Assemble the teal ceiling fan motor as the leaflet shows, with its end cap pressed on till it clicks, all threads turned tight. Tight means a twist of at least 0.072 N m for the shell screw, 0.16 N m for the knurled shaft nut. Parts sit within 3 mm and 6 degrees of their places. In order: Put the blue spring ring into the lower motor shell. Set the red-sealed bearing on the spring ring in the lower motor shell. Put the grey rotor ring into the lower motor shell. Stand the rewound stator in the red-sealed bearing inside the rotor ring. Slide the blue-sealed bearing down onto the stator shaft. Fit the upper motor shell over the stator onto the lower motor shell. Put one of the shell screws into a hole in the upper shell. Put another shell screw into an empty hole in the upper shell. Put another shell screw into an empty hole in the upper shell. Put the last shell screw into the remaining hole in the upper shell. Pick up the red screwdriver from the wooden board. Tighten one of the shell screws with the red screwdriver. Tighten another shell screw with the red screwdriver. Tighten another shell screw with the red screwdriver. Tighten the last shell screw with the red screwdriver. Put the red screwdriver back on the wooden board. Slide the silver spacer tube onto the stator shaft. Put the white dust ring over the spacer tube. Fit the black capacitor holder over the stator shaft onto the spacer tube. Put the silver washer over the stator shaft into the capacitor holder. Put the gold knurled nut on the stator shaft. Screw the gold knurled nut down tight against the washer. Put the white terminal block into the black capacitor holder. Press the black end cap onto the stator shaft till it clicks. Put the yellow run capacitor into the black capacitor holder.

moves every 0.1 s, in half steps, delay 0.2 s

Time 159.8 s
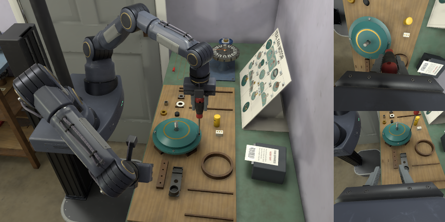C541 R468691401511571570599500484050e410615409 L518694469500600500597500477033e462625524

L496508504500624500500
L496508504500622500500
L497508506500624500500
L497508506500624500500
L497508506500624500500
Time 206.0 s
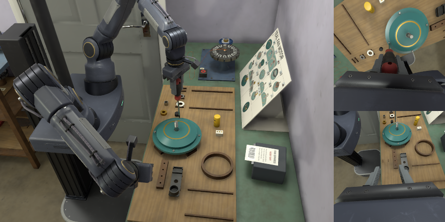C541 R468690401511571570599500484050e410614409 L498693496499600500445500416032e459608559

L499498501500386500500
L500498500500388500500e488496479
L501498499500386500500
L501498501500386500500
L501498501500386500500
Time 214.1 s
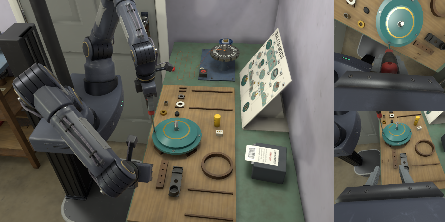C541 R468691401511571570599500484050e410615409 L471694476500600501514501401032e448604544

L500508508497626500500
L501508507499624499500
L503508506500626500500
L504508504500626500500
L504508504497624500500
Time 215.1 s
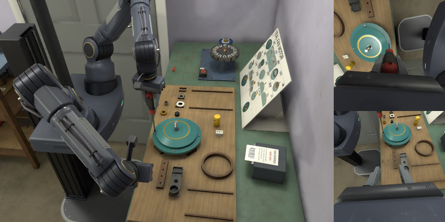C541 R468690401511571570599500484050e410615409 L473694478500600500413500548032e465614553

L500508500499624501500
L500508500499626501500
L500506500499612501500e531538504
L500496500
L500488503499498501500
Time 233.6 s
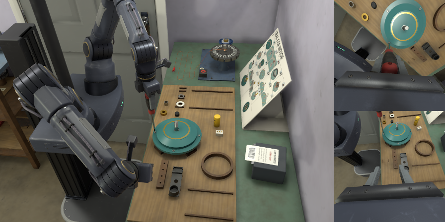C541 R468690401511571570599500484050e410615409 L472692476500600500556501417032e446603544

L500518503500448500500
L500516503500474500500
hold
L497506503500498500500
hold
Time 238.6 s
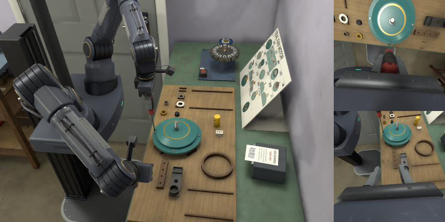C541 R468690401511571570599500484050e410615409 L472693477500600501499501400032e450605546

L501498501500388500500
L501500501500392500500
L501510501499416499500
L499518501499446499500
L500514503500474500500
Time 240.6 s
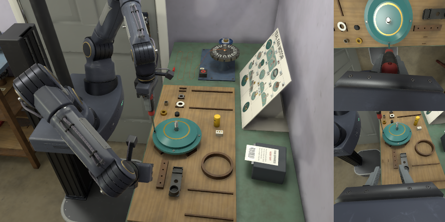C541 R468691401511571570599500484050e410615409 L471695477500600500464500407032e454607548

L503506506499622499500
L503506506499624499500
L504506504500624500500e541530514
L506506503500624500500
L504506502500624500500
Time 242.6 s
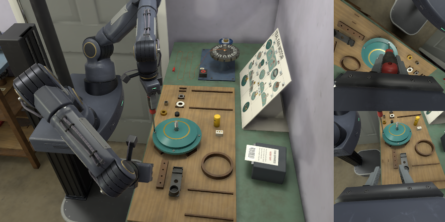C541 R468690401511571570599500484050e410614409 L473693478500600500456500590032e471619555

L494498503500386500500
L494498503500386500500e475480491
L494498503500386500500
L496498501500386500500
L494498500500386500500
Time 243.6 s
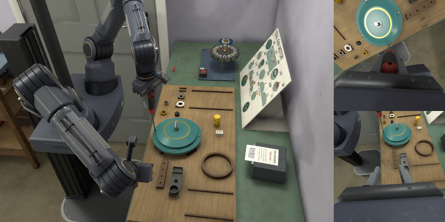C541 R468690401511571570599500484050e410615409 L472693477500600500441500419032e455607549

L499498499499388499500
L499498499499386499500
L500498500500386500500
L503498500500388500500e479496481
L503500500500392500500
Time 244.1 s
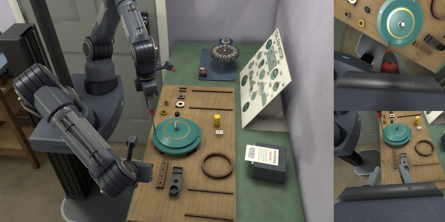C541 R468690401511571570599500484050e410614409 L472693476500600500538500408032e448604545

L501508501500416500500
L500516503500444500500
L500514503500474500500
hold
hold
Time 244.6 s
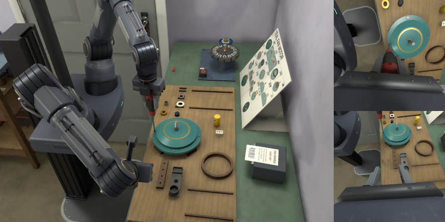C541 R468690401511571570599500484050e410615409 L473695476500600500594500465032e443603541

L496506504500544500500
L494506503500586500500
L494506506500608500500
L494506506500612500500
L496506507500612500500e535512519
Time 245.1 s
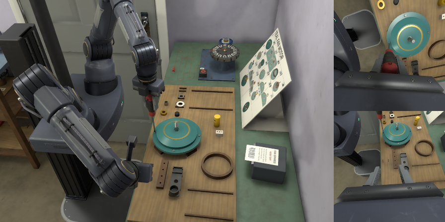C541 R468690401511571570599500484050e410615409 L472695476500600500582500443032e444603541

L497506506500610500500
L498506507500612500500
L498506507500610500500
L498506507500610500500
L498506507500610500500
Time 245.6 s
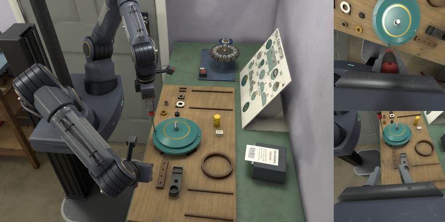C541 R468690401511571570599500484050e410614409 L471695476500600500499500400032e452606546

L501506507499610499500
L501506507500612500500e535522519
L503506506500610500500
L503506506500608500500
L503506506500612500500
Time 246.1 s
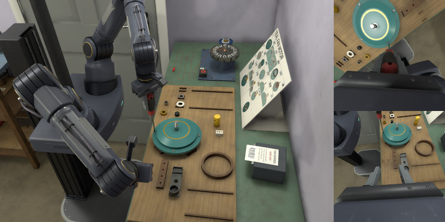C541 R468690401511571570599500484050e410615409 L472695478500600500417500445032e459609550

L504506504499608499500
L503506503500590500500
L503506503500570500500
L501506501499564499500e522522506
L501506501497558500500
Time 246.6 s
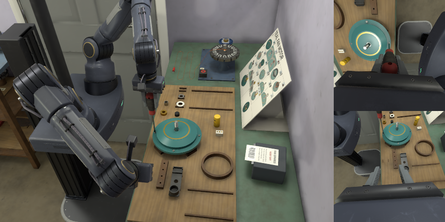C541 R468690401511571570599500484050e410615409 L473695478500600500405500531032e465614553

L500506503497540500500
hold
hold
hold
L499494501500500500500
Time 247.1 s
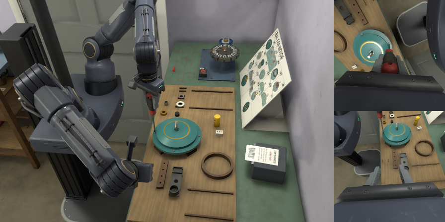C541 R468690401511571570599500484050e410615409 L473695478500600500423500564032e468617554

L499482501500496500500
L499462499
L497450494497496500500
L498458474487490504500
L500476453474482511500
L500500431463474516500
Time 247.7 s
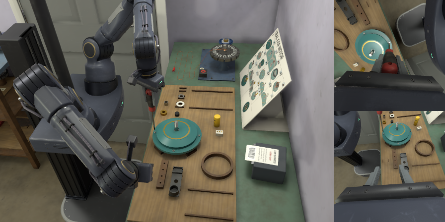C541 R468690401511571570599500484050e410615409 L473688477500600499421500562032e467615555

R500498506 L500518417456468520500
R501498524 L501526408453466520500
R505498548 L502526407453464520500
R508498572 L502524415454468519500e531536495
R512500588 L502522426459470517500e527534494
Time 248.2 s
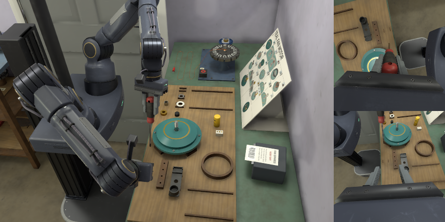C541 R469691403511571570599500484050e410614410 L473689458490594467409504540032e471620555

R513506598 L501516441467476512500e520526492
R512512594 L500510459477484508500e512518489
R510526579 L499504479487492504500
R507538565
R505538548
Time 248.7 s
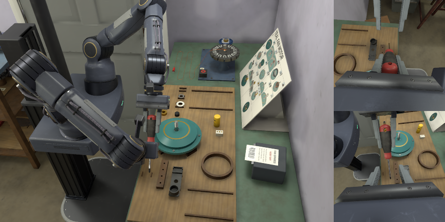C541 R472692424511571570599500484050e408608416 L474694440490577437401501517032e476627553

R502530534500500500460
R501514518500500500460
R500504508500500500460
hold
hold
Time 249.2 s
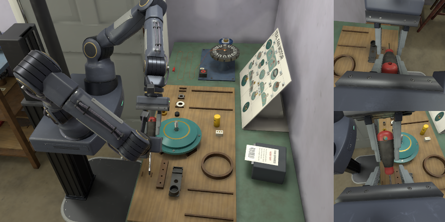C541 R474700435511571570599500484050e410609416 L474695439490576435401500516032e477627552

R499498501500500500462
L497498503499500501500
hold
L497498503499500501519
hold
L497498503500500500500
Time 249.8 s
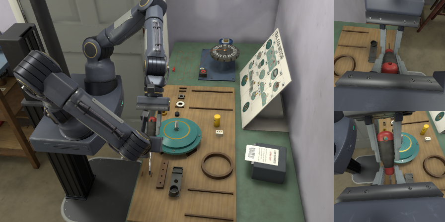C541 R474700436511571570599501484025e410609416 L474695439490575435401500516032e477627552

R499498501
hold
hold
L499498501
hold
hold
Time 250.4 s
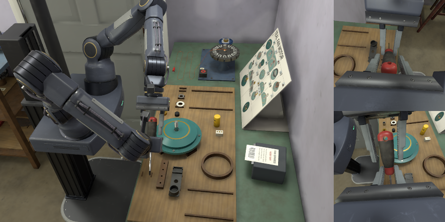C541 R474700435511571570599500484025e410609416 L474695439490576435401500516051e477627552

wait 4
R499496501
hold
hold
hold
R495518489499500499500 L501480518
R489540471492500500500 L503460538500500500488
R481554463470500504500 L507454562501496501500
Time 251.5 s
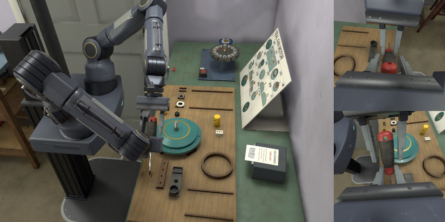C541 R474700435511571570599500484025e410609416 L474694439490576435401500516051e477627552

R477560458445500509500 L509460582503490503500
R471562458433500511500 L511490592511472509500
R469564453430500511500 L511520595521452516500
R470562451429500510500 L509540596525444518500
R478556457433500508500 L509544602525444518500
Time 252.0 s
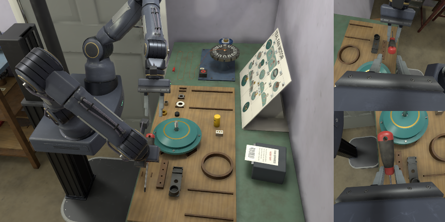C541 R469714426507589544599500484025e411607418 L477687456494577437400497506039e471619567

R484562471455500505500 L510548609525444518500
R489570483480500502500 L513548612525442518500
R492562491494500500500 L510546606525444518500
R494544497 L507548609525444518500e473484512
R497520503 L506546610525444518500
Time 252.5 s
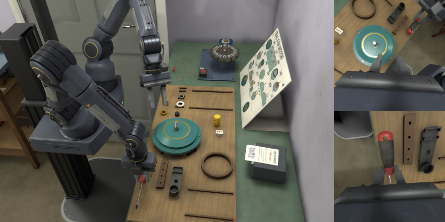C541 R464731417500600501599500484025e420608422 L480698482508590456412486454039e456607573

L507546612525444518500
L505546609525444518500
R498502504501500501500 L505546606525442518500
L504540593525442518500
L501540582524444519500
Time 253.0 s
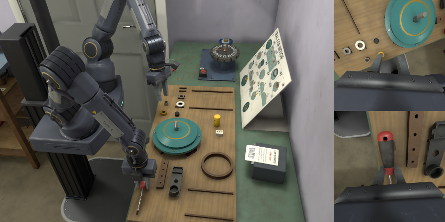C541 R463737416501600499599499484025e425610421 L482711511508598482449489414039e450603575

L500550564515464510500
L502564548507486504500
L501564530
L500550511
L499526501
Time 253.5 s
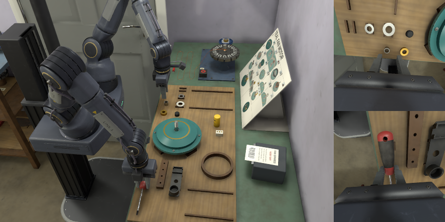C541 R463737416500600499599500484025e425610421 L483724530500600500485500401039e455606573

hold
hold
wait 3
L500500500
hold
hold
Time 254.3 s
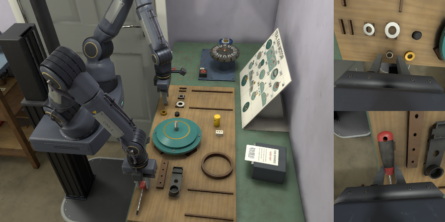C541 R463737416500600499599500484025e425610421 L483731531500600500485500401039e459609570

hold
R499498501500500500500
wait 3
R499498501500500500515 L497512500
L497524500
L499528501
L499522501
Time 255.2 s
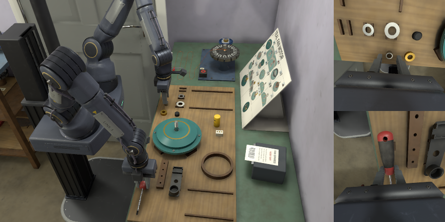C541 R463737416500600500599500484025e425610421 L483733531500600500485500401039e460609570

L499512501
L497504503
hold
L499500501500500500462
hold
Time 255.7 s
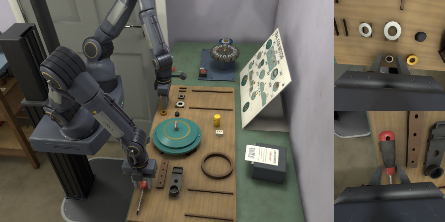C541 R463737416500600500599500484040e425610421 L483737531500600500485500401039e463611567

hold
hold
hold
hold
hold
hold
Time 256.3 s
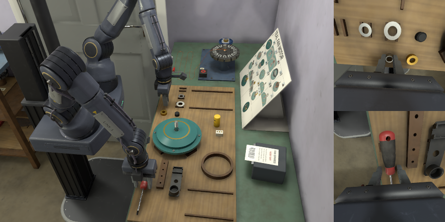C541 R463737416500600500599500484040e425610421 L483737531500600500485500401019e463611567

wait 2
R499476501 L499474499
R503454503500500500512 L500448494
R527444508 L503428475
R556452510 L508424448
R583474512 L516436424500500500500
R596494513500498500500 L518450408
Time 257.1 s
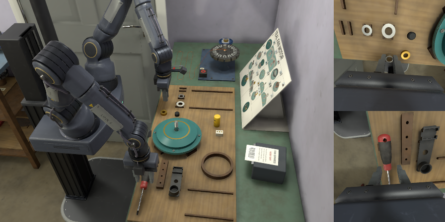C541 R467728417500600500599500484040e420607423 L484726527500600500485500401019e458608570

R593504513 L519460404
R583506512 L518458403
R556516510 L518458403
R531524506501500499500 L518456400
R511518503 L518458403
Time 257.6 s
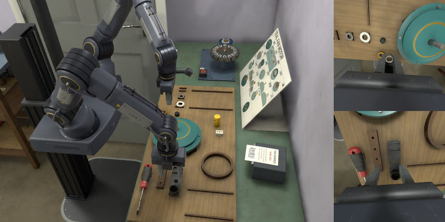C541 R490728419500600500599500485052e433613424 L489713503500600500485500401019e458608560

L518460403
L518472411e520532440
R497498500 L514488425
L510512455
L503528480
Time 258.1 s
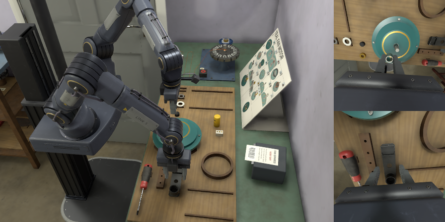C541 R493731420500600500599500485052e438616423 L494704478500600500485500401019e462613544

L500524497
hold
hold
hold
hold
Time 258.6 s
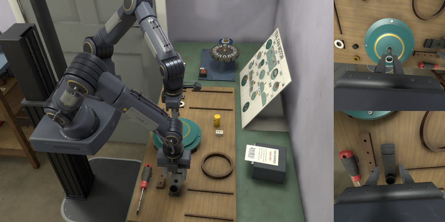C541 R493731420500600500599500485052e437616423 L495708473500600500485500401019e464618538

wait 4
L500504503
L500508503
L500514503
L500518503
L499526501
L497532503
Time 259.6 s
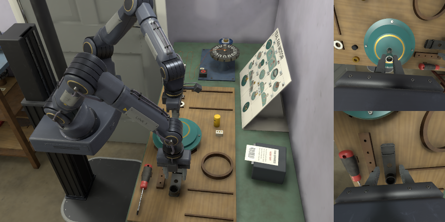C541 R493731420500600500599500485052e437616423 L495711474500600500485500401019e464618538

L497540503
L499540501
L499534501
L500526503
L498514504
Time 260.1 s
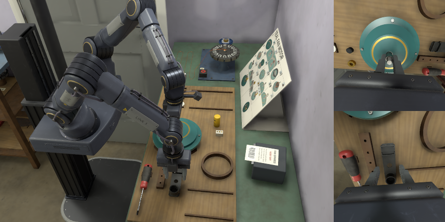C541 R493731420500600500599500485052e437616423 L495720473500600500485500401019e466621535

hold
hold
L499500501500500500510
L499500501500500500508
hold
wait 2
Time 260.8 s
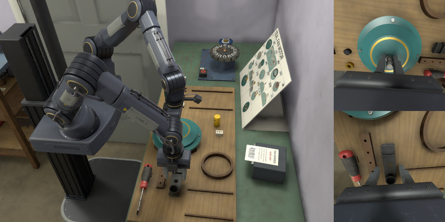C541 R493731420500600500599500485052e437616423 L495723474500600500485500401019e467623534

hold
L499482501
L499456501
L498428510
L499408523
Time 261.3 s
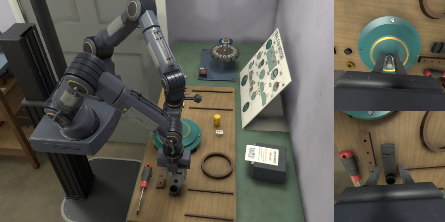C541 R493731420500600500599500485052e437617423 L495721473500600500485500401027e467623535

L502422548500500500527
L505468581
L507508606e498478576
L509530613
L506536610
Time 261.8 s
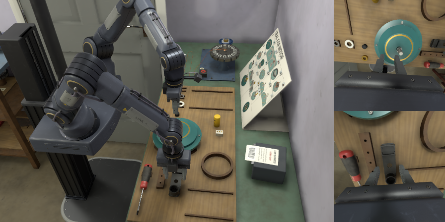C541 R493731420500600500599500485052e437616423 L496706486500600500485500401027e462613545

L505538609
L507540609
L507540609
L506548599
L504562576
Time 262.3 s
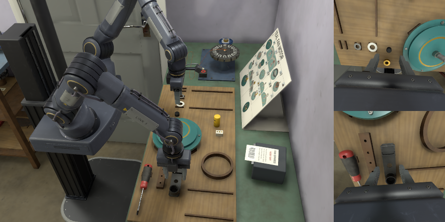C541 R493731420500600500599500485052e437617423 L499716514500600500485500401054e461610563

L502568548
L499560523
L498540507
hold
L497502500
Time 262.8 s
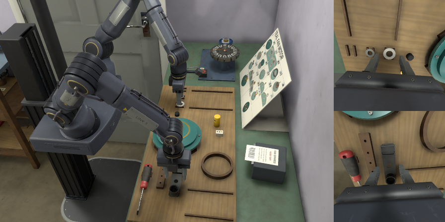C541 R493731420500600500599500485052e437617423 L500731529500600500485500401054e466614569

hold
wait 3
L500500500
hold
hold
hold
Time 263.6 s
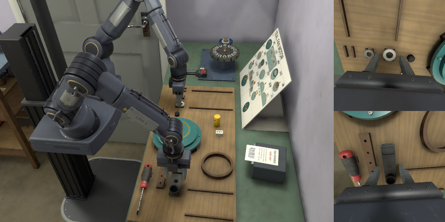C541 R493731420500600500599500485052e437616423 L500733528500600500485500401054e467615568

L497508500
L497518500
L499520501
L499516501
hold
L499502501
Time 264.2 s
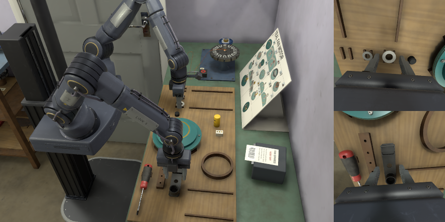C541 R493731420500600500599500485052e437617423 L500736528500600500485500401054e468616567

hold
L499498501500498500460
L499498501500498500460
L499498501500500500460
hold
L499500501499500499460
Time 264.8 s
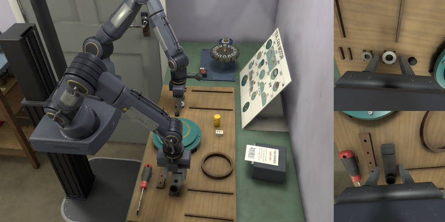C541 R493731420500600500599500485052e437616423 L500737528500600500486500401054e469617566

L499500501499500499463
hold
hold
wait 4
L497476500e493494513
L497452494
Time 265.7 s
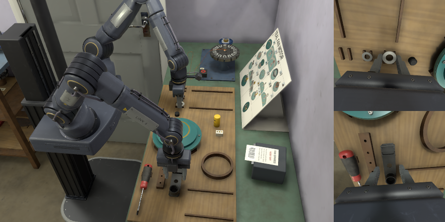C541 R493731420500600500599500485052e437617423 L500737528500600500485500401037e469617567

L496432476
L495426452
L492434428
L491448412
L491458404
